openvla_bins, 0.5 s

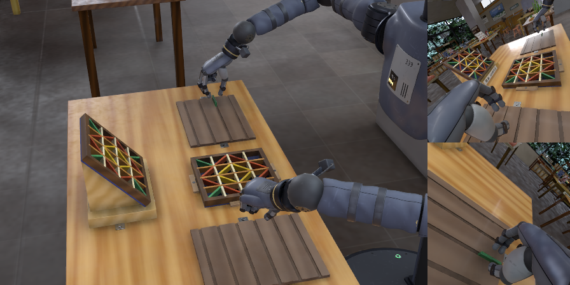R 2 -166 1953, 3 85 52, -99 11 -12, 23, tips 15 28 125, 24 65 126, 7 65 125, -10 40 66, -22 39 59. L 107 153 1337, -3 63 78, 73 55 -41, 24, tips 15 -27 124, 24 -66 125, 6 -66 126, -10 -40 66, -21 -39 60. Base. Camera 929, -3 -85 -53

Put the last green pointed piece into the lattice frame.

127 141 135 128 128 128 6 128 133 128 128 122 128 128 123 128 128 128 128 128 128 128 128 128 128 128 128 128 63 128 128 128 128 128 128 128 128 128 128 128 128 128 128 128 128 128 128
